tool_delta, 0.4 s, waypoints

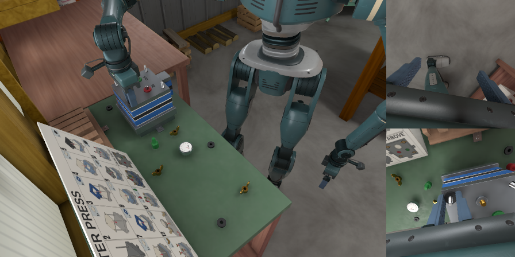R -227 518 576, 0 100 -1, -58 0 81, 21. L 521 1037 582, 0 100 1, -61 1 -80, 110. Camera 1533, -5 75 65, 100 7 0

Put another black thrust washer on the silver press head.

R500500499500500500515
